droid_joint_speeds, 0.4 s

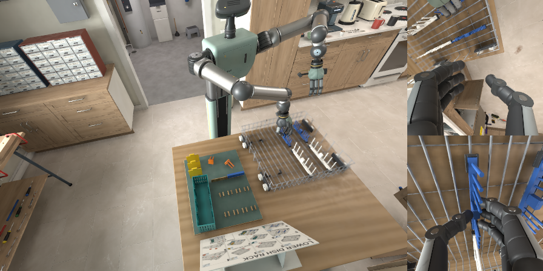R joints 87 -10 -111 77 -61 -12 98, 511 156 56, 23 12 -96, 17 97 16, 11, tips 0 -12 143, 23 9 146, 0 16 147, -23 11 146. L joints 134 69 -120 128 -82 5 107, 471 343 300, 28 1 -96, -73 64 -21, 35, tips 0 27 145, 23 -26 146, 0 -26 146, -23 -26 147. Torso joints 835. Base. Camera 1041 -611 1014, -62 23 -75, 44 89 -10

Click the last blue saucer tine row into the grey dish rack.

[0.26, 0.07, 0.21, 0.20, -0.23, 0.15, 0.14, 0.80, 0.000, -0.019, 0.005, 0.000, 0.029, 0.002, 0.000, 0.006, 0.001, 0.000, 0.018, 0.003, 0.00, 0.00, 0.00, -0.01, 0.00, 0.00, 0.00, 0.72, 0.000, 0.000, 0.000, 0.000, 0.000, 0.000, 0.000, 0.000, 0.000, 0.000, 0.000, 0.000, 0.001, 0.000, 0.000, 0.000]
